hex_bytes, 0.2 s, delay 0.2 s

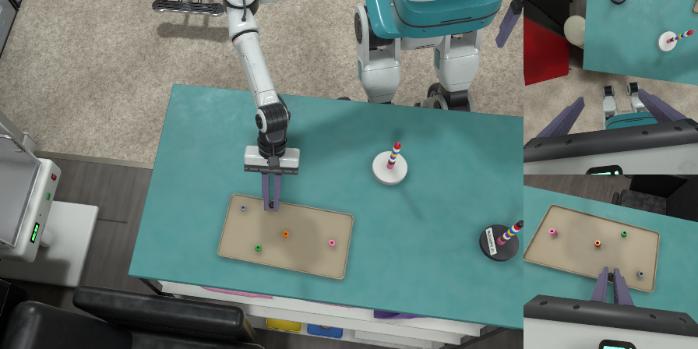R -64 1371 489, -5 87 -50, -100 0 10, 13. L 529 1085 771, 0 100 0, -99 0 -14, 128. Base. Camera 2194, -6 92 39, 100 6 0

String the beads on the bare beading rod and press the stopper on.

8707876CA82A8037B7FFF800800800800800800000800800800
